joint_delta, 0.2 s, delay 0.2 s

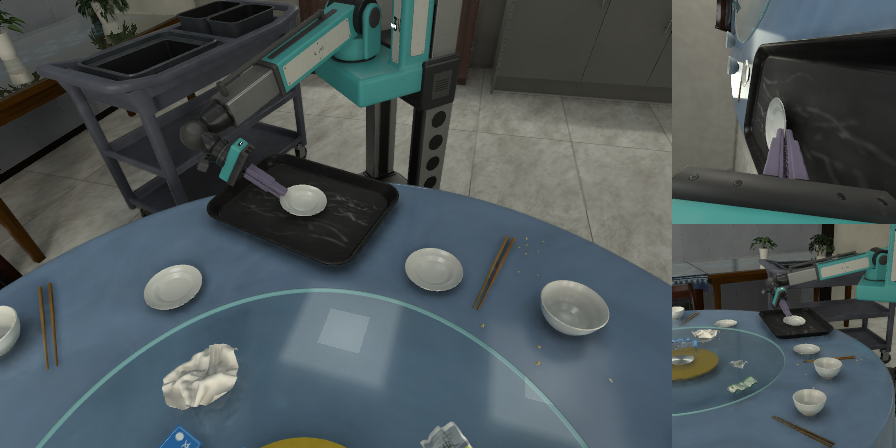R joints -22 78 153 53 -102 -23, 502 408 42, -59 60 -54, 37 -39 -84, 3. Torso joints 570. Camera 725 1241 678, -31 -68 -67, -89 45 -5

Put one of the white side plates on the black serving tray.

R499495500500507496529
